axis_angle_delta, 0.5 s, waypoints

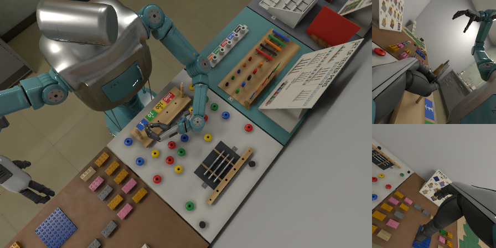R 393 -408 1218, 0 0 -100, 100 0 0, 96, tips 15 -12 123, 21 106 124, 4 106 125. L 380 -52 923, -93 -37 -2, -37 93 0, 0, tips 14 -48 121, 21 -51 124, 5 -50 123. Base. Camera 709 -135 1882, -22 21 -95, 68 73 1

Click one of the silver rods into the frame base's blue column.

right position: 0.1 0.0 0.0
left position: 0.3 0.1 -0.3; rotation: 0.51 0.39 0.76 0.4; thumb: 0.0 0.2 0.0; index: 0.0 -0.2 0.0; middle: -0.1 -0.2 -0.1
